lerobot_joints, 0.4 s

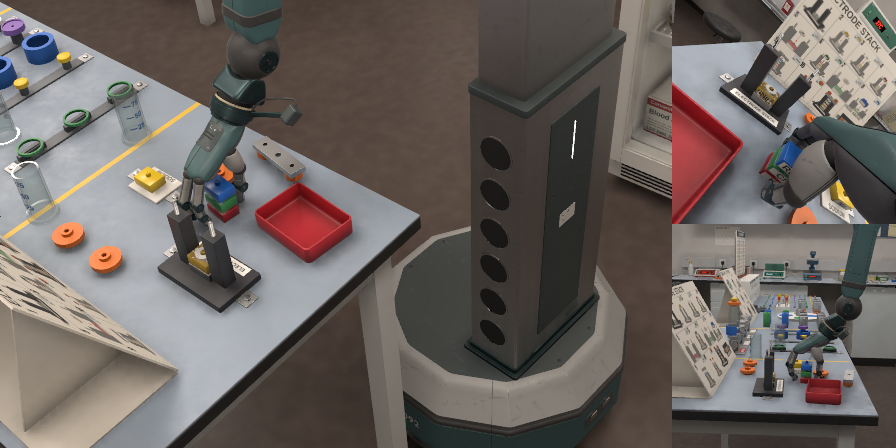R joints -86 90 81 -28 0, 86 547 876, 0 0 -100, 7 100 0, 47, tips 15 16 125, 21 78 125, 4 77 125. Torso joints 980. Base. Camera -850 1093 1826, 56 -46 -69, -70 -71 -10
{"j1.pos": -85.7, "j2.pos": 89.7, "j3.pos": 80.8, "j4.pos": -27.5, "j5.pos": -0.2, "grip.pos": 49, "thumb_x.pos": 15.2, "thumb_y.pos": 15.7, "thumb_z.pos": 124.7, "index_x.pos": 20.9, "index_y.pos": 78.4, "index_z.pos": 125.3, "middle_x.pos": 3.7, "middle_y.pos": 77.5, "middle_z.pos": 125.4, "t1.pos": 980.1, "forward.pos": 0.0, "left.pos": 0.0, "turn_left.pos": 0.0}

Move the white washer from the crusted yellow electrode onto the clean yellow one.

{"j1.pos": -85.8, "j2.pos": 80.0, "j3.pos": 90.7, "j4.pos": -27.6, "j5.pos": -0.1, "grip.pos": 49, "thumb_x.pos": 14.6, "thumb_y.pos": 15.0, "thumb_z.pos": 124.7, "index_x.pos": 20.9, "index_y.pos": 78.1, "index_z.pos": 125.4, "middle_x.pos": 3.7, "middle_y.pos": 77.6, "middle_z.pos": 125.3, "t1.pos": 980.2, "forward.pos": -0.1, "left.pos": 0.0, "turn_left.pos": 0.0}
